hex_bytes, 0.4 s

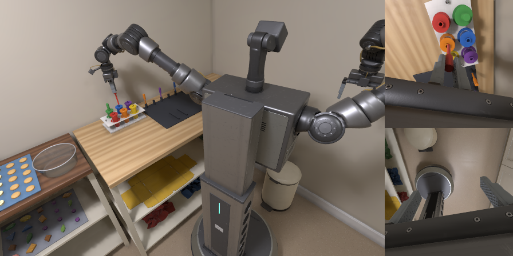R 686 482 810, 0 100 0, 78 0 -63, 110. L -495 510 1118, 0 100 0, -21 0 98, 15. Base. Camera 754, -4 59 81, 100 7 0

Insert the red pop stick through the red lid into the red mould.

80080080080080080000098D6D18D1800800800EA6800800800
